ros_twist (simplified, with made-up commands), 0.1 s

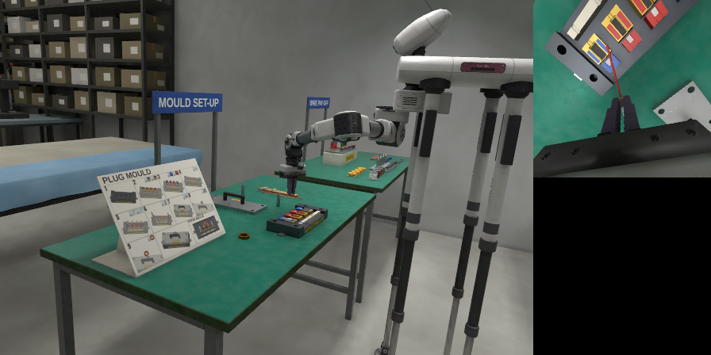R 622 75 98, 0 0 -100, 68 73 0, 7. Base. Camera 268 1665 523, 28 -94 -22, -95 -29 6

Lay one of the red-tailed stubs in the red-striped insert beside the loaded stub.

twist: {linear: {x: -0.074, y: 0.187, z: 0.006}, angular: {x: 0.01, y: 0.03, z: 0.65}}
gripper: {position: 0.000}
cmd_vel: {linear: {x: 0.000, y: 0.000}, angular: {z: 0.00}}
